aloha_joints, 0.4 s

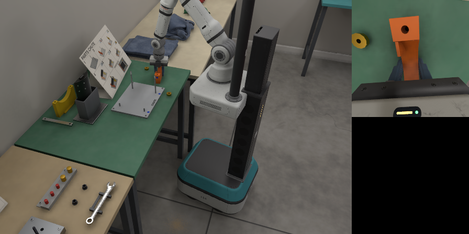R joints 0 39 126 -1 15 69, 477 2 17, 0 -1 -100, -92 -39 0, 34. Torso joints 577. Base. Camera -450 1422 1134, 37 -65 -66, -87 -49 0
[-0.007, 0.674, 2.192, -0.021, 0.270, 1.196, 0.31, 0.577, 0.000, 0.000, 0.000]

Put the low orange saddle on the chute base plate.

[-0.048, 0.518, 2.216, -0.013, 0.402, 1.128, 0.00, 0.577, 0.000, 0.000, 0.000]
